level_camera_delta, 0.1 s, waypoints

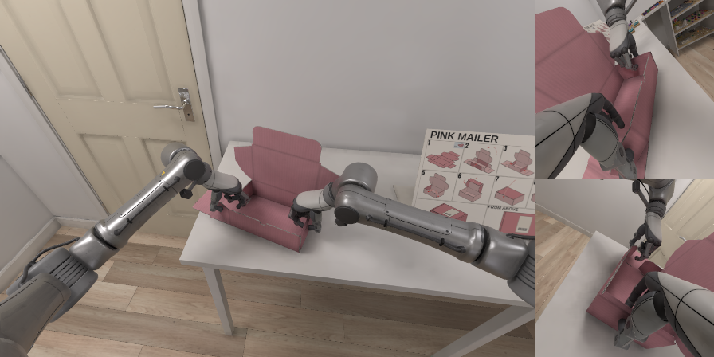R 108 601 452, 4 100 -1, -89 4 46, 2, tips 17 35 121, 20 57 119, 7 49 64, -11 47 60. L -117 599 520, -1 100 0, -97 -1 -26, 24, tips 15 -22 122, 17 -78 124, 7 -47 81, -11 -43 72. Base. Camera 644, 0 67 74, 100 0 0

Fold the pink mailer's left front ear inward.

R501513498499500501498t502521493i502491495m500500505r500500501 L552499487500558499498t500498500i500500500m500500500r500500500 B500500500
